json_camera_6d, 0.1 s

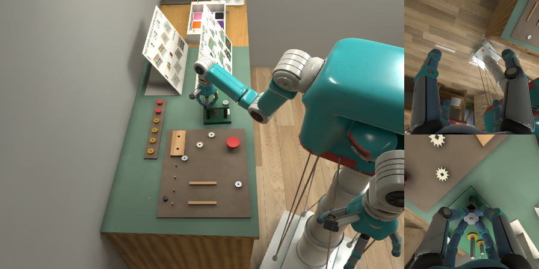R 23 -142 1471, 6 63 78, -5 -77 63, 21, tips 0 -16 122, 16 0 123, 0 18 123, -19 0 123. L 313 204 662, 6 63 77, -87 -34 35, 126, tips 0 73 123, 73 0 123, 0 -73 123, -73 0 123. Base. Camera 1165, -6 -63 -77
{"right": {"position": [0.023, -0.142, 1.471], "rotation": [-0.997, 0.080, 0.015, -0.053, -0.775, 0.630], "gripper": 0.021, "thumb": [0.000, -0.016, 0.122], "index": [0.016, 0.000, 0.123], "middle": [0.000, 0.018, 0.123], "ring": [-0.019, 0.000, 0.123]}, "left": {"position": [0.313, 0.204, 0.662], "rotation": [-0.483, 0.694, -0.534, -0.874, -0.341, 0.347], "gripper": 0.126, "thumb": [0.000, 0.073, 0.123], "index": [0.073, 0.000, 0.123], "middle": [0.000, -0.073, 0.123], "ring": [-0.073, 0.000, 0.123]}, "base": [0.000, 0.000, 0.000]}

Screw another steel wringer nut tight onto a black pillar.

{"right": {"position": [0.024, -0.142, 1.471], "rotation": [-0.984, 0.168, -0.058, -0.167, -0.761, 0.627], "gripper": 0.024, "thumb": [0.000, -0.019, 0.122], "index": [0.018, 0.000, 0.123], "middle": [0.000, 0.021, 0.123], "ring": [-0.021, 0.000, 0.123]}, "left": {"position": [0.313, 0.204, 0.662], "rotation": [-0.483, 0.694, -0.534, -0.874, -0.341, 0.347], "gripper": 0.126, "thumb": [0.000, 0.073, 0.123], "index": [0.073, 0.000, 0.123], "middle": [0.000, -0.073, 0.123], "ring": [-0.073, 0.000, 0.123]}, "base": [0.000, 0.000, 0.000]}
